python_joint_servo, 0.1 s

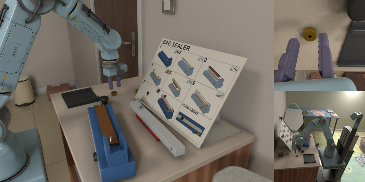R joints 8 24 27 108 -31 61 -95, 507 103 54, -1 -1 -100, -97 -26 1, 31. Torso joints 414. Base. Camera 211 -688 398, 43 81 -40, 88 -48 -2
arm.servo_j([0.138, 0.424, 0.479, 1.884, -0.533, 1.057, -1.655])
arm.gripper.move(0.031)
torso.move(0.414)
base.move(0.000, 0.000, 0.000)

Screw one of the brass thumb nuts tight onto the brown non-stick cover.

arm.servo_j([0.115, 0.429, 0.461, 1.885, -0.524, 1.047, -1.575])
